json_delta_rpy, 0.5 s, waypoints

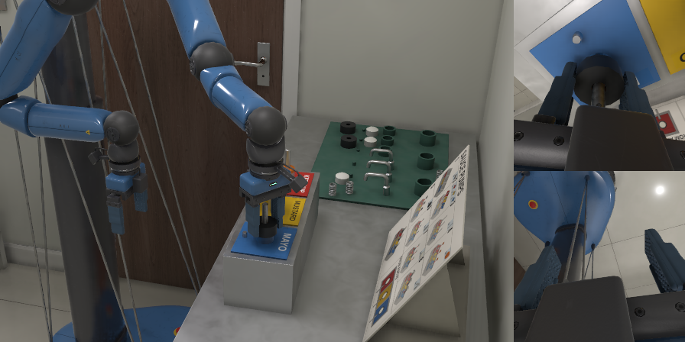R 162 -215 92, 0 0 -100, -1 -100 0, 94. L 501 -244 165, 1 0 -100, 57 82 0, 49. Base. Camera 896 -1371 925, -30 83 -47, 94 35 1

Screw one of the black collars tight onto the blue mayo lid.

{"right": {"position": {"x": 0.4, "y": -0.3, "z": -0.1}}, "left": {"position": {"x": 0.2, "y": -0.1, "z": -1.3}, "rotation": {"roll": -0.1, "pitch": 0.2, "yaw": 35.0}, "grip": 0.64}, "base": {"forward": 0.0, "left": 0.1, "turn_left": 0.0}}
